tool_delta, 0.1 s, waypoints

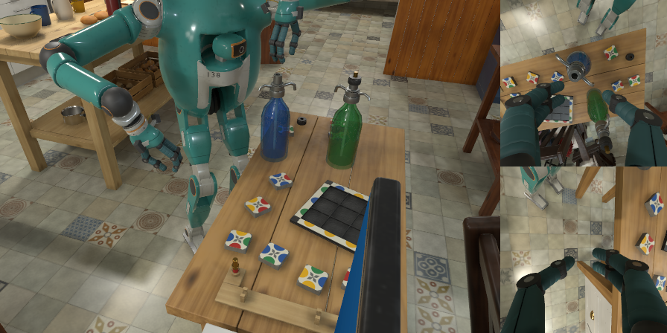R -225 605 838, 39 91 15, 90 -34 -26, 26, tips 0 -22 145, 12 21 147, -12 21 146. L 105 358 1055, 0 100 0, 58 0 82, 56, tips 0 37 145, 12 -36 146, -12 -36 146. Base. Camera 708, 0 59 81, 100 -1 0

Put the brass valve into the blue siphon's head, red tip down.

R500500500500500500501t500500500i500500500m500500500 L500499500500500500501t500501500i500500500m500500500 B514456592
